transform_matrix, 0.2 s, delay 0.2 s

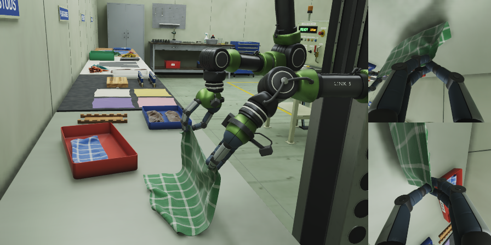R 372 -129 1001, 61 6 -79, 79 -1 61, 0, tips 0 -2 145, 12 6 147, -12 5 147. L 377 154 1001, 35 -40 -85, 64 76 -9, 0, tips 0 1 145, 12 -8 147, -12 -2 146. Base. Camera 618 836 1316, -22 -93 -29, -97 22 4
right matrix: -0.027 0.794 0.608 0.372 0.998 -0.014 0.062 -0.129 0.058 0.608 -0.792 1.001; gripper: 0.000; thumb: 0.000 -0.002 0.145; index: 0.012 0.006 0.147; middle: -0.012 0.005 0.147
left matrix: -0.679 0.644 0.352 0.377 0.514 0.759 -0.399 0.154 -0.524 -0.090 -0.847 1.001; gripper: 0.000; thumb: 0.000 0.001 0.145; index: 0.012 -0.008 0.147; middle: -0.012 -0.002 0.146
base: 0.000 0.000 0.000

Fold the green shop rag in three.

right matrix: -0.034 0.705 0.708 0.420 0.998 -0.012 0.061 -0.128 0.052 0.709 -0.704 1.046; thumb: 0.000 0.020 0.131; index: 0.012 -0.013 0.137; middle: -0.012 -0.013 0.137
left matrix: -0.631 0.670 0.390 0.425 0.487 0.734 -0.473 0.156 -0.603 -0.108 -0.790 1.046; thumb: 0.000 -0.019 0.132; index: 0.012 0.011 0.138; middle: -0.012 0.012 0.138
